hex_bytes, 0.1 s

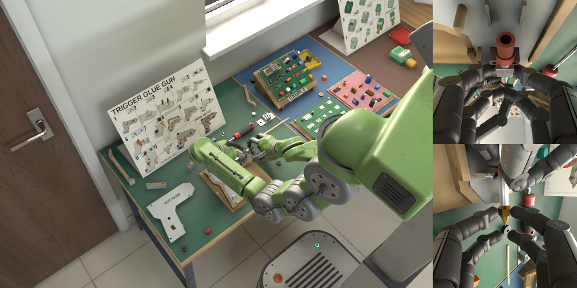R 147 1223 866, -42 72 56, -44 -70 57, 13, tips 18 -15 147, 18 15 147, -18 11 147, -18 -11 147. L 86 1213 826, 55 71 44, -61 -1 79, 13, tips 18 14 145, 18 -15 145, -18 -5 145, -18 4 145. Base. Camera 2009, 0 81 58, 100 0 0

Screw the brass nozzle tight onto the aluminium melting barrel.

8057FC7FC9CD7F5812FFF7FF8377E58007B57D78007AE7D78008537D7800800800800800800FFF800800800800800800800800800800800800800800800
